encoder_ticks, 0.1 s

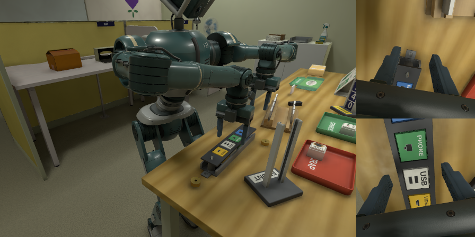R joints 98 14 -100 111 -86 80 -16, 344 10 898, 0 0 -100, 93 37 0, 75. L joints 86 67 -78 142 96 -96 1, 283 224 946, 0 0 -100, 96 28 0, 44. Torso joints 349. Base. Camera 740 -466 1266, -75 49 -45, 55 84 0
3158,2208,906,3309,1066,2955,1869,75,3029,2814,1160,3668,3138,954,2062,44,349,0,0,2048

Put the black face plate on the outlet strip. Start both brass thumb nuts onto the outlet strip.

3177,2281,909,3342,1083,2966,1631,45,3027,2801,1158,3656,3133,954,2131,44,348,0,0,2048
